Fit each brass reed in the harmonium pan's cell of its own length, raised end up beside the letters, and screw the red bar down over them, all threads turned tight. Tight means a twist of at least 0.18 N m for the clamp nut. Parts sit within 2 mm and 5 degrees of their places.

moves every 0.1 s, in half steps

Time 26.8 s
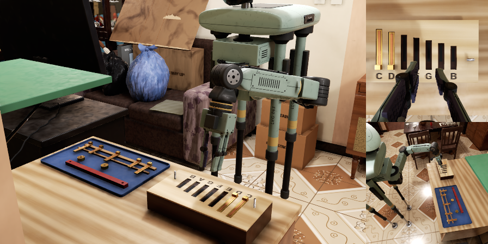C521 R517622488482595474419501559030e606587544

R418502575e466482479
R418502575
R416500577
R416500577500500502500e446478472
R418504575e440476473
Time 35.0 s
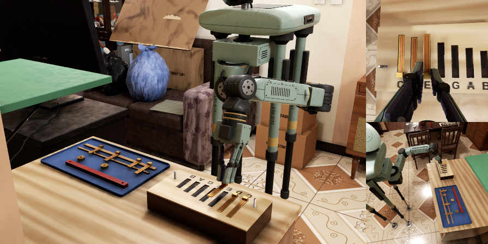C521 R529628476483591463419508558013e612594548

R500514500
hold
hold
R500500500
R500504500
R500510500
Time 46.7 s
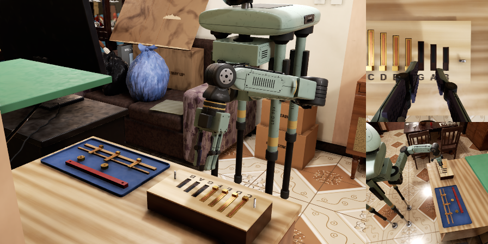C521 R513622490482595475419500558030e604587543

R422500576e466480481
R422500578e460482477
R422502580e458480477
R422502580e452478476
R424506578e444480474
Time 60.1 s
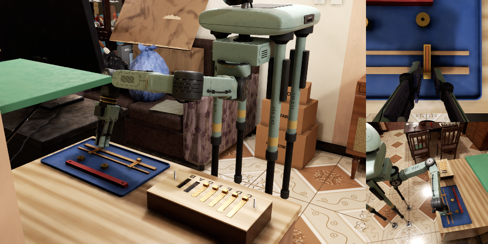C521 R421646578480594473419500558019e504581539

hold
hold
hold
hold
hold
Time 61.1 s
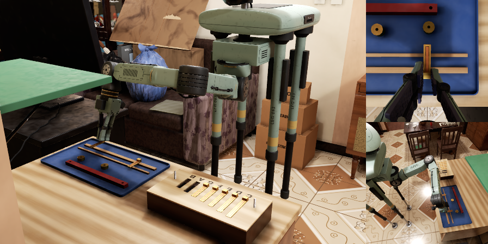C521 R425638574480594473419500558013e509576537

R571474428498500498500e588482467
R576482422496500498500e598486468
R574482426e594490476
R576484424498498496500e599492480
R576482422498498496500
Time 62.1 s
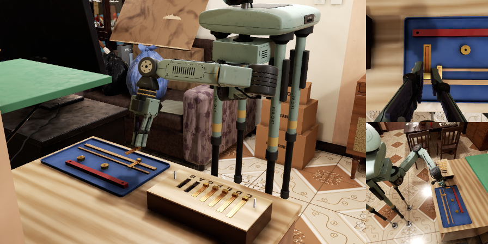C521 R464627535482593469419504558013e562574528

R576484422e590510517
R576484424498500498500e584512519
R576486424496500498500e580516522
R576488424e576514526
R576492422498498498500
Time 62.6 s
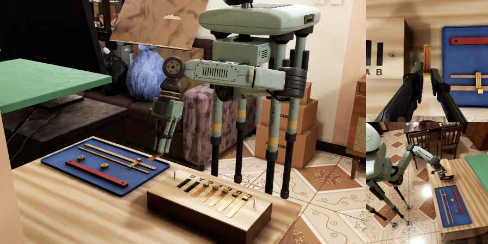C521 R485623515482593467419506559013e585578534

R578494422498498498500
R576496424496500498500e554518526
R574500426496500498500e552514528
R572504428496500498500e544516525
R558520443e533522517
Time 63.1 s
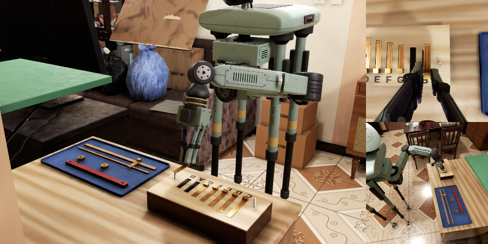C521 R505623494484592465419508558013e600583541

R539534463
R519536482
R506528494
R500516500
hold
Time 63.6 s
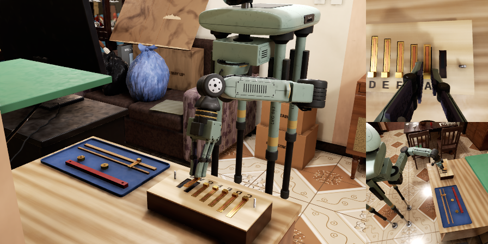C521 R510630489484592464419509558013e604589542

hold
hold
R500502500
R500506500
R500510500500498500500
R500512500
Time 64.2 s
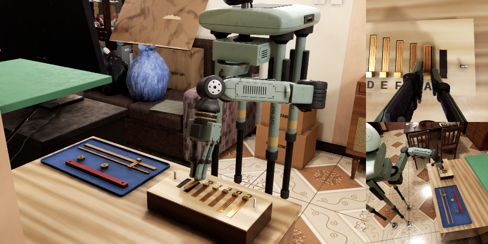C521 R510632489484592464419509557013e604589542

R498510500
R498508502
R500506504
R502504504504500502500
R502504500508500503500
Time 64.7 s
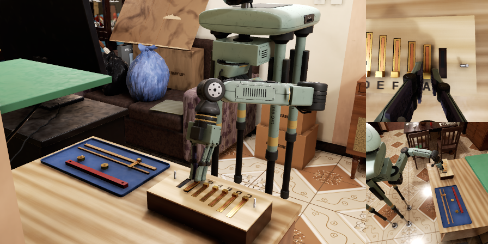C521 R510633490483592466419507558013e604591542

R502504498512500505500
R502504496512500505500
R500502498510500503500
hold
R500500500
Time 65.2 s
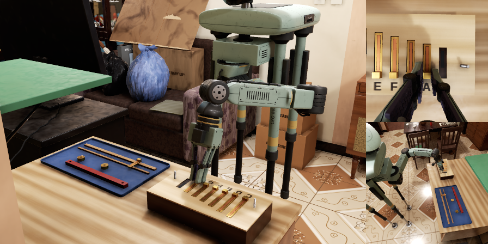C521 R510634489481594473418500558013e603593541

hold
R500500500500500500510
R500500500500500500506
hold
hold
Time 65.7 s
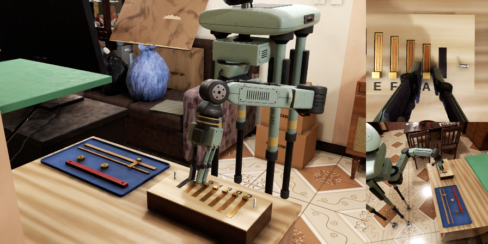C521 R510634489481594473418500558019e604593541

hold
R500490500e500488502
R500476500e498480502
R494456506e494472500
R483442519500500500511
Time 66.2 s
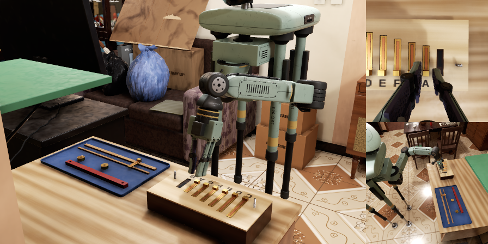C521 R510627490481594473418500558019e603589541

R465452543
R445474567
R434494578e465476483
R434502579e458474481
R432506582502500500500e452478478
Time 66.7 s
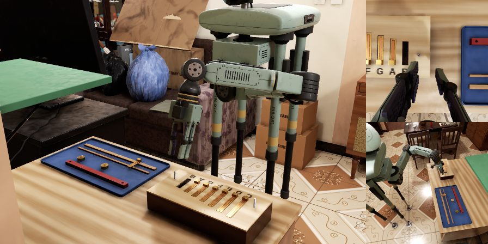C521 R495623508481594473418500557030e595582538

R432510582e446482476
R432514582502502500500e440482477
R436518577502502500500e436484477
R434522579e428488476
R434528579502500500500e424486478
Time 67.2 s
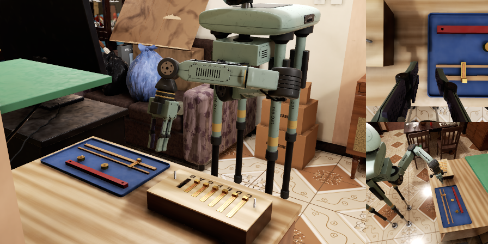C521 R477627530482595474418500558030e579577531

R436530575e420490480
R436530575502502500500e414492483
R445528569e421496488
R454528556502500500500e433500491
R469526537e453506494
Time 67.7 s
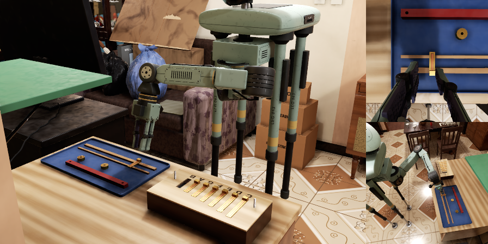C521 R462635547483595475419501558030e557575528

R485522519e478506496
R496514506
hold
R500502500
hold
hold
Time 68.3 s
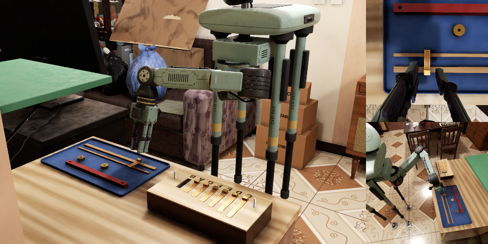C521 R461638549482595475419500558030e554576527

R500506500
R500518500
R500530500
R500536500500500500493
R500530502
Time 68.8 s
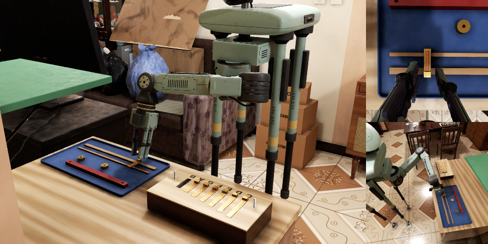C521 R461644548482595475419500558028e554579526

R498522502
R498510500
hold
hold
R500500500500500500477
hold
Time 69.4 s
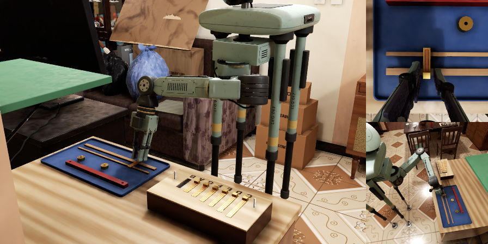C521 R461646549482595475419500558022e553581526

hold
hold
hold
hold
hold
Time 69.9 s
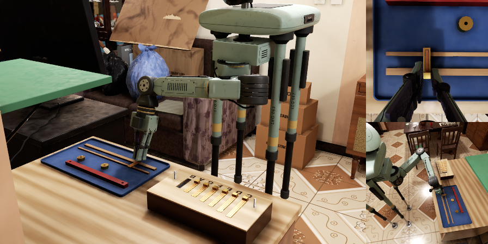C521 R461646549482595475419500558013e553581526

hold
R500484500
R504466496e509478507
R517448481
R531442459498500500500
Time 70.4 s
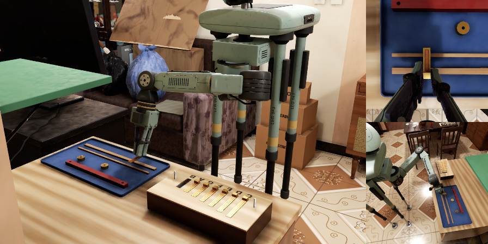C521 R462640547482595475419500558013e556577527

R547446438498500498500
R560456423496500496500e581492516
R564462417496500498500e582492522
R565462413494500498500
R566466417494500496500
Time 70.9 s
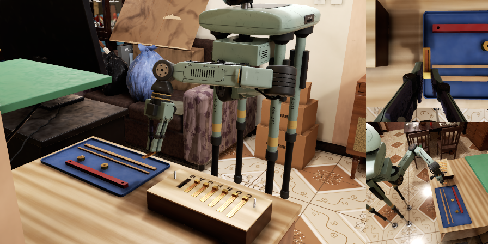C521 R477628527483594472419503558013e577576531

R567472414
R567478414496500498500e562506525
R567484412494500498500e556506526
R567492412494498496500e550510522
R564502417496498496500e544516519
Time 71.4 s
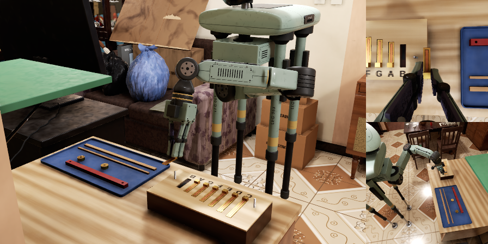C521 R495622504485594468419507558013e593579537

R553520432496500498500e533522513
R536534453e525526508
R518534476
R505528492
R500516500
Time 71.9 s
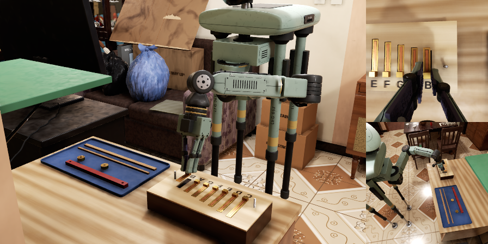C521 R504629493486593467419508558013e598584539

hold
hold
hold
R500502500
R500506500
R500512502500502500500
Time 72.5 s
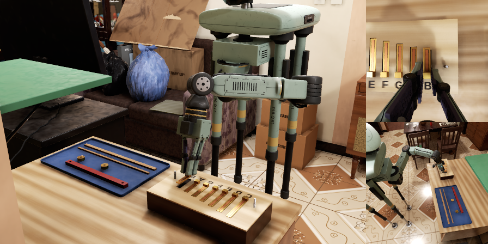C521 R504631493486593467419508558013e599585539

R500512502
R500510500
R500506502
R500506504
R500504502502500502500
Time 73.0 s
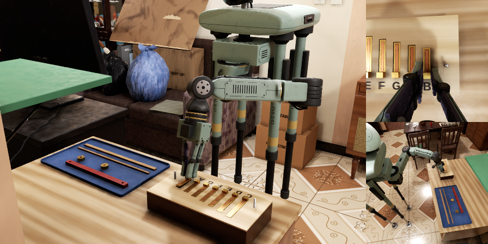C521 R504633494485593467420508559013e599586539

R500504500506500504500
R502504498512500505500
R502504496514500505500
R502502498510500503500
hold
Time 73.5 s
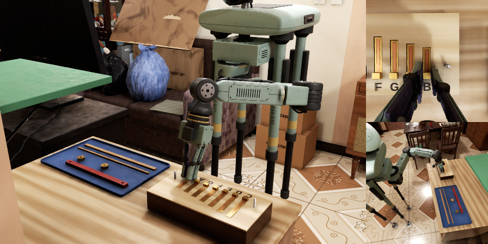C521 R504634493482595475419500559013e599589539

R500500500
hold
R500500500500500500510
R500500500500500500506
hold
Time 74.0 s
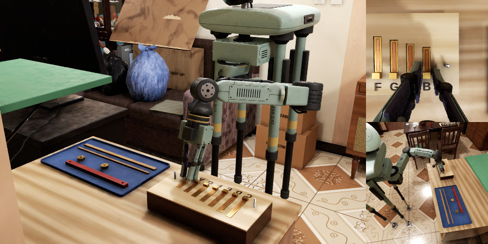C521 R504634494482595475419500559019e599589539

hold
hold
R500490500
R500474500e498482502
R488456505498496500500e492468501
R471442512496492502510e475460494
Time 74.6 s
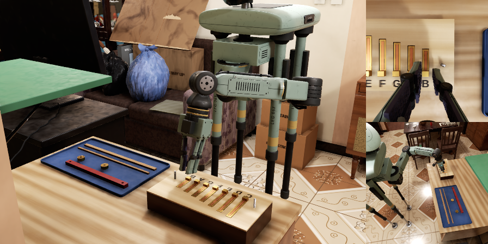C521 R503627494482595474418500558019e598586539

R446450524494482504500e461458487
R423474536493466507500e442460479
R409496543493456511500e426466472
R405506544495452512500e417472470
R405512546503450514500e407478471
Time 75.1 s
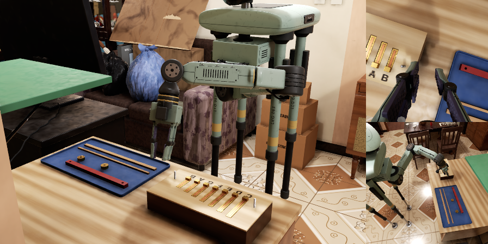C521 R481623504486592464404495526029e582576533

R409514545511452513500e402488474
R411518543517452511500e400496478
R409522545519452511500e398502482
R409524545519452513500e401510486
R411524543517454513500e409514491
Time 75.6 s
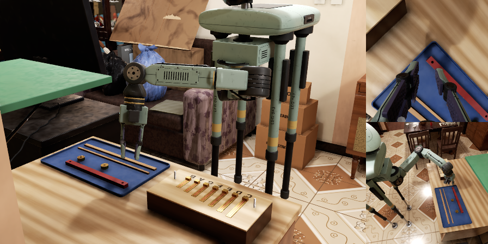C521 R456629516491596473403485480029e555575527

R409526545517454515500e411518495
R411526545517454515500e416522499
R409526545519452513500e412520505
R413524543521454506500
R413524543524454500500
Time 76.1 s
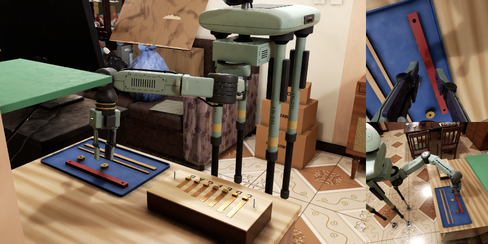C521 R432635528492599486422485439029e530580528

R417524543526456494500
R421524540521462492500e400524532
R429522536513474493500e411514537
R444518529508484495500
R465518519502492498500
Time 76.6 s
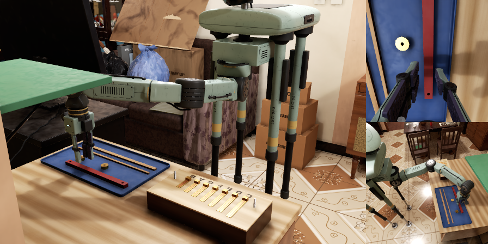C521 R414641537500600500441500419029e505586537

R485512507
hold
hold
R502500498500500500500
R507500493
